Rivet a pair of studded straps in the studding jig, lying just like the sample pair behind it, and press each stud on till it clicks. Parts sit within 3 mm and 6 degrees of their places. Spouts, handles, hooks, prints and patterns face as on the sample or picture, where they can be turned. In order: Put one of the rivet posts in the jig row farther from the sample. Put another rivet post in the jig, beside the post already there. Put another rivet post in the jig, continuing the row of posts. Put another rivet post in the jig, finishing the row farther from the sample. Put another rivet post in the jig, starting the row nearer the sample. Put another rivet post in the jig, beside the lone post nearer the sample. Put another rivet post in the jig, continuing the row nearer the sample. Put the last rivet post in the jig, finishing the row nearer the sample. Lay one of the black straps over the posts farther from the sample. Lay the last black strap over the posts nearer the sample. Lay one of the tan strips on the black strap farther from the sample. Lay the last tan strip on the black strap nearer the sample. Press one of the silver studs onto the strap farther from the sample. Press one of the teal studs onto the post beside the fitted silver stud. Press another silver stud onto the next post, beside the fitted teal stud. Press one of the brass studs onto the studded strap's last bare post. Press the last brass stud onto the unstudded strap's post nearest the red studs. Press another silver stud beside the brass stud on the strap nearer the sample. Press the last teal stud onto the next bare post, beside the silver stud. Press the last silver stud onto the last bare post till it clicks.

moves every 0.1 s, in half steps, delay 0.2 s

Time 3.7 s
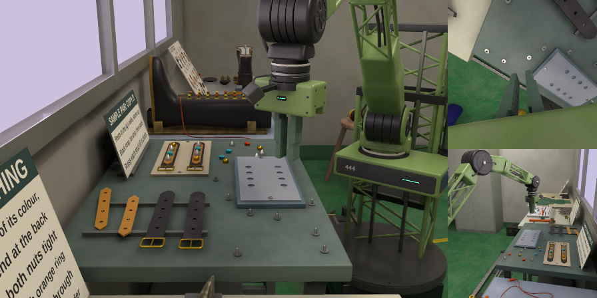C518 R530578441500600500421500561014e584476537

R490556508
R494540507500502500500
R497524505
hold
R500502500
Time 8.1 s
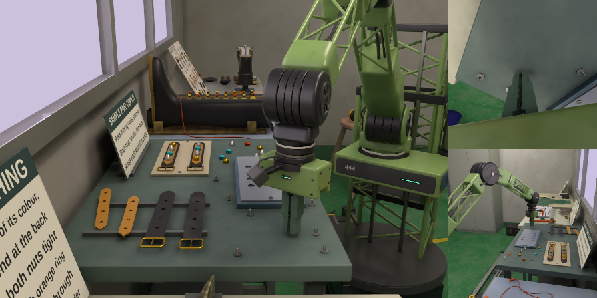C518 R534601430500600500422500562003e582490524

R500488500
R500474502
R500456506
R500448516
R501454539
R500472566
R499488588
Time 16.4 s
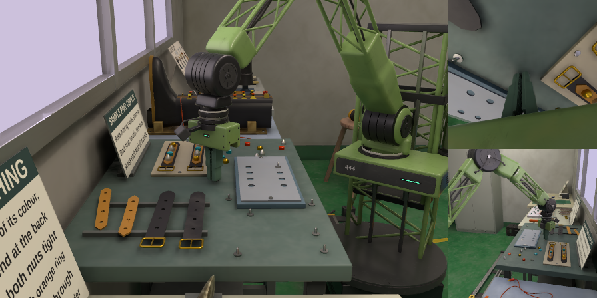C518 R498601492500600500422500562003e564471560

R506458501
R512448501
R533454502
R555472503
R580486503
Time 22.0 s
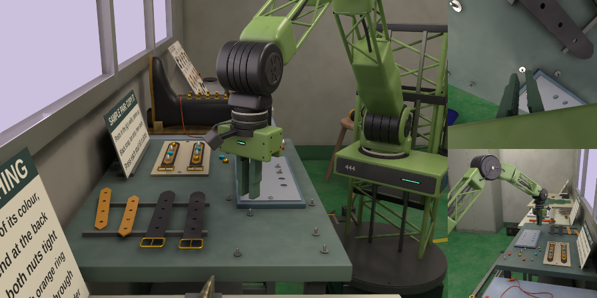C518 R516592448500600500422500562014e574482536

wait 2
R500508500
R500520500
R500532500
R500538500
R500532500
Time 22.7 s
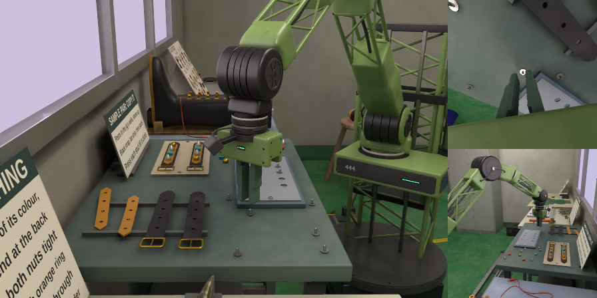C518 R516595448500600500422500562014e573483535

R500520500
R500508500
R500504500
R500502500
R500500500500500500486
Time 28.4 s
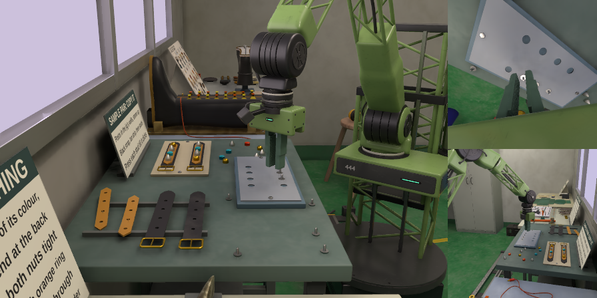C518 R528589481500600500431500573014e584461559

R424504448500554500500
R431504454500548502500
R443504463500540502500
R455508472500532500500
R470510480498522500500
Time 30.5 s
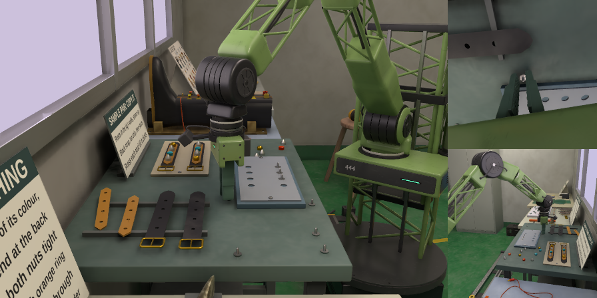C518 R505600466500600500481500598014e567479545

R500500500500500500486
hold
hold
hold
hold
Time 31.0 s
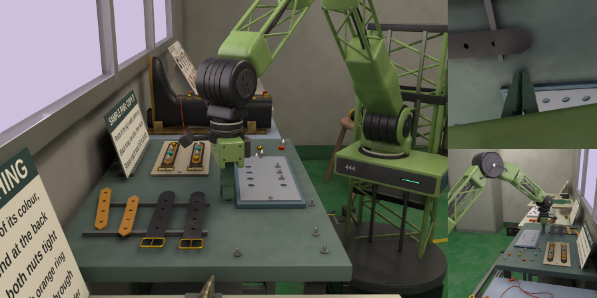C518 R505600466500600500481500598003e567479545

hold
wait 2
R500488500
R502474500
R507456504
R517446506
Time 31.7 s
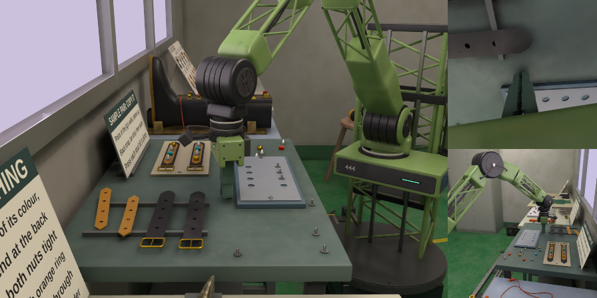C518 R505598466500600500481500598003e568478546

R540454514
R564474524
R581494530
R584498533
R576500527
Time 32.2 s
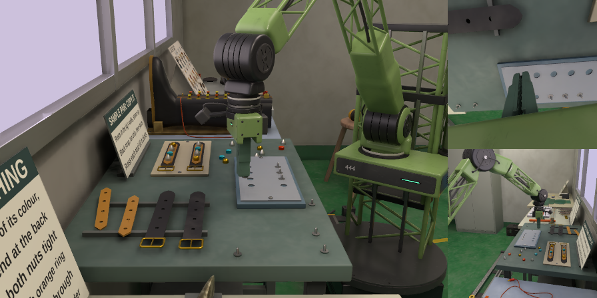C518 R520589472500600499481501598003e578468552

R560500523
R541502516
R525502508
R511500505
hold
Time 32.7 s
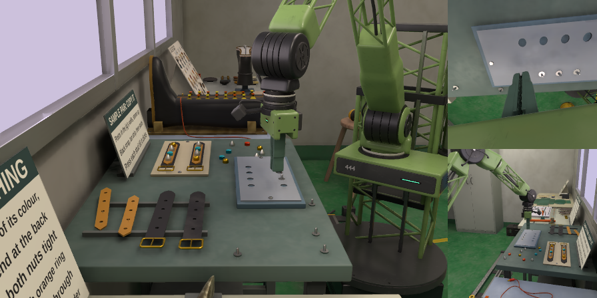C518 R532589477500600500481500598003e586462556

hold
hold
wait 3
R504510499
R508522500
R508532500
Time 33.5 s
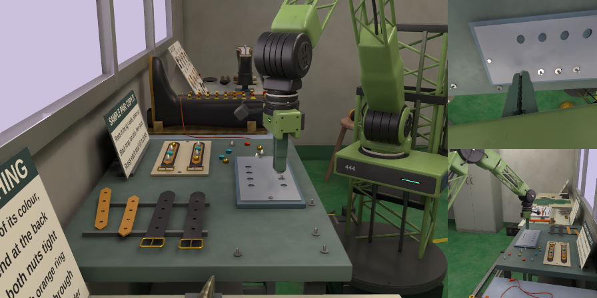C518 R533590477500600500481500598003e586462556

R506534501
R504528501
R502516500
R500506500
hold
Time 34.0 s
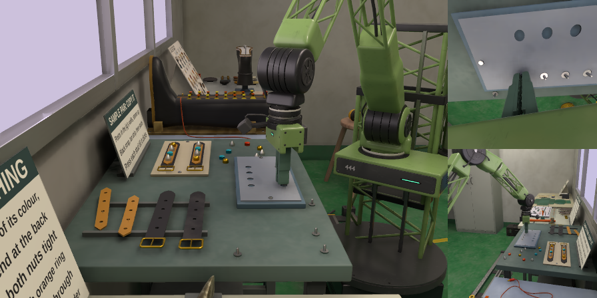C518 R534597477500600500481500598003e585464554

hold
hold
R500500500500500500510
R500500500500500500508
hold
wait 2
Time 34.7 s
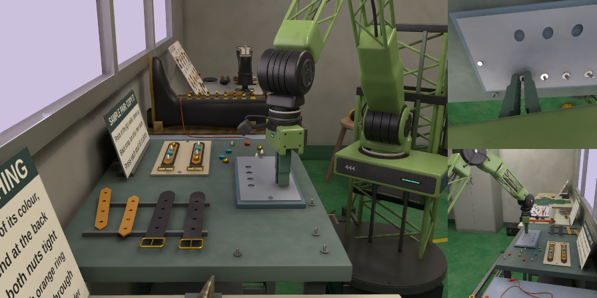C518 R534597477500600500481500598014e585464554

hold
R500490500
R500480498
R502466492
R503462480
R506472458
R510488435
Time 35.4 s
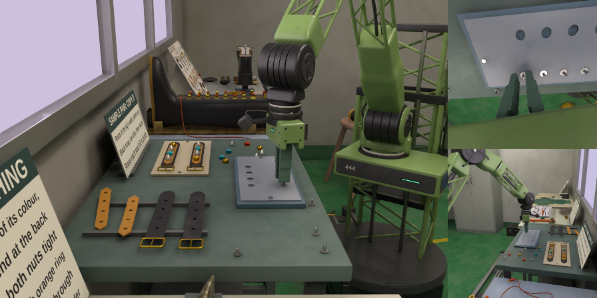C518 R535591475500600500481500598014e587462555

R515500415
R518500403
R517500397
R517500399
R515502407
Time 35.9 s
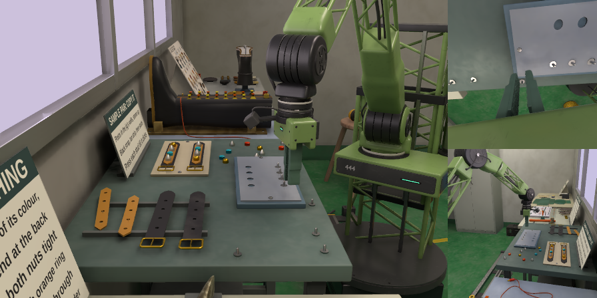C518 R538590456500600500481500598014e588471542

R514504417
R510504445
R504504476
R499500496
hold
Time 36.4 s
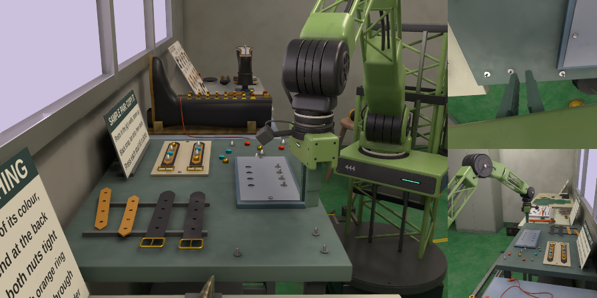C518 R542590435500600500481500598014e588480530

hold
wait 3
R500502500e499494496
Re498488493
Re496484493
Re496484491
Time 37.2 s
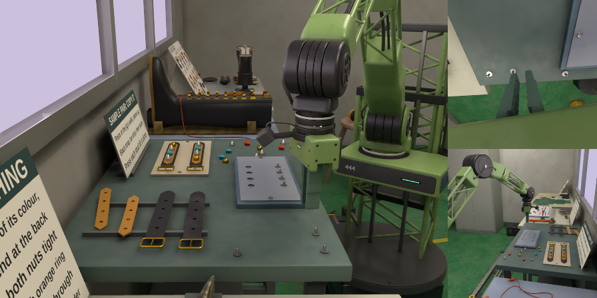C518 R542590435500600500481500598014e588479530

Re494480490
Re495478488
Re493476488
Re493476486
Re493474486
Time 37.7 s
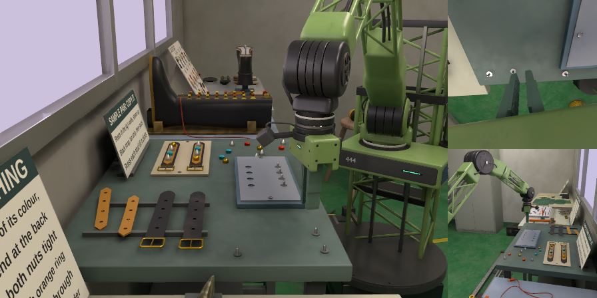C518 R542590435500600500481500598014e587473527

Re493474486
Re493476486
Re493478486
Re493478486
Re493476486
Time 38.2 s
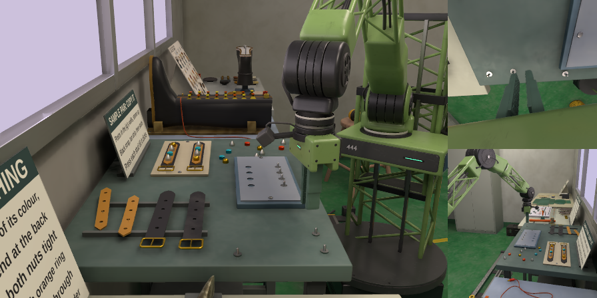C518 R542591435500600500481500598014e585466524

Re493476486
Re493478486
Re493478486
R500498500e495480488
Re496486491
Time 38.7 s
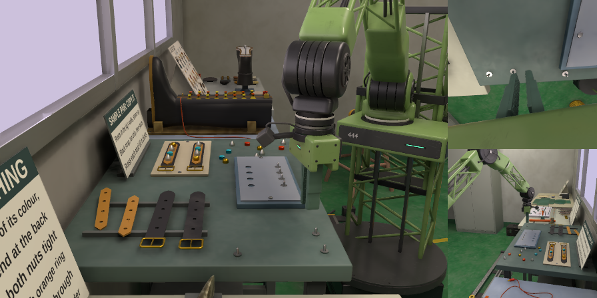C518 R542591435500600500481500598014e583460520

Re498490493
hold
R500498500e499494498
hold
hold
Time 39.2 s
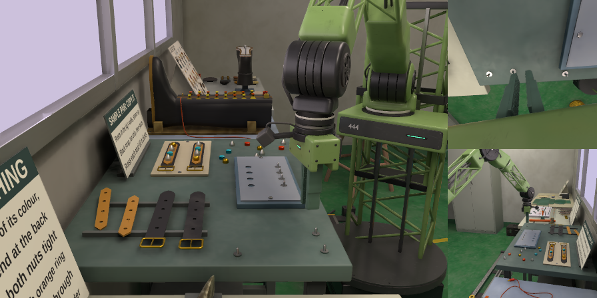C518 R542590435500600500481500598014e583458519

hold
hold
hold
R501498494
R501498486
R504502476
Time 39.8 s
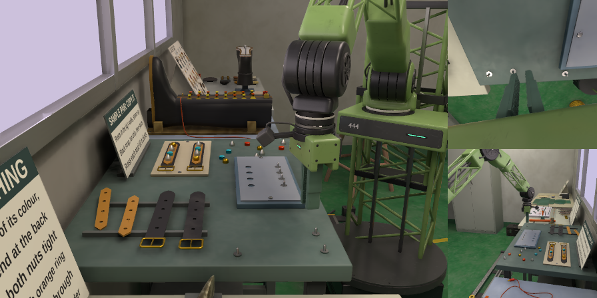C518 R542590435500600500481500598014e583458518

R505504472
R505506479502502500500
R503506488
R501504494500500500500
hold
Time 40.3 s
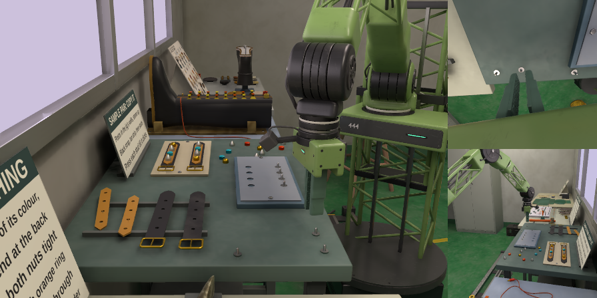C518 R543591430500600501482499598014e583461515

hold
hold
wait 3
R500510500
R500520500
R500534500
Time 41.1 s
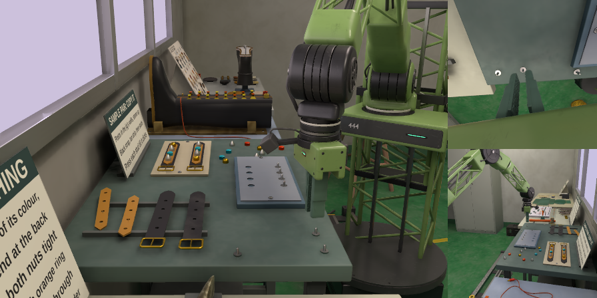C518 R543593430500600500482500598014e583462515

R500538502
R500532502
R500520500
R500510500
hold
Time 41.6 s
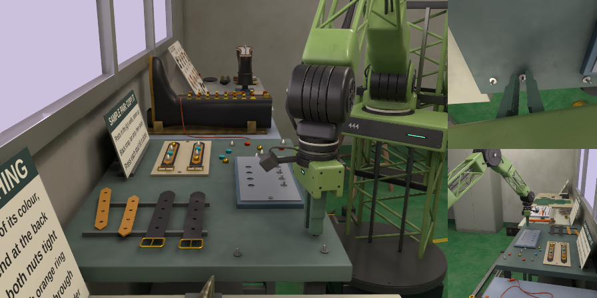C518 R543600430500600500482500598014e582466512

hold
R500500500500500500486
hold
hold
hold
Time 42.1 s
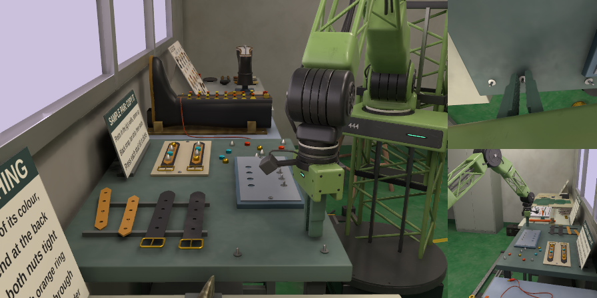C518 R543601430500600500482500598004e582466512

hold
hold
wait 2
R500488500
R500472500
R498452508
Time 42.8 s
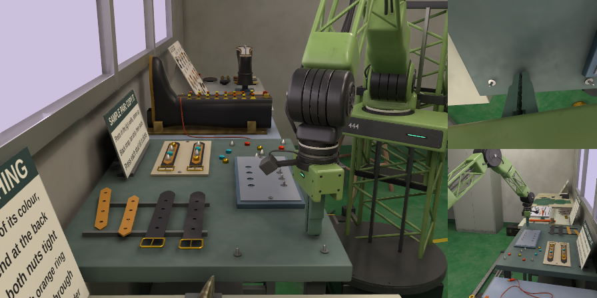C518 R543600430500600500482500598003e582466512

R493444519
R483454545
R474476572
R466492595
R462498604
